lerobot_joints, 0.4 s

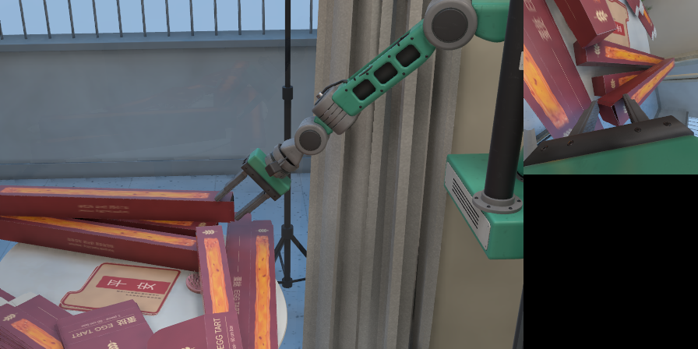R joints -73 27 52 61 -6 -6 84, 228 662 97, 12 71 -69, 11 68 72, 53. Torso joints 537. Camera -1196 613 824, 91 -2 -42, -2 -100 -1
{"j1.pos": -73.0, "j2.pos": 26.9, "j3.pos": 51.9, "j4.pos": 61.4, "j5.pos": -5.6, "j6.pos": -6.1, "j7.pos": 84.0, "grip.pos": 49, "t1.pos": 536.8}

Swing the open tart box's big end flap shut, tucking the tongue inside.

{"j1.pos": -73.1, "j2.pos": 28.2, "j3.pos": 51.0, "j4.pos": 60.3, "j5.pos": -5.5, "j6.pos": -4.3, "j7.pos": 84.2, "grip.pos": 38, "t1.pos": 536.3}
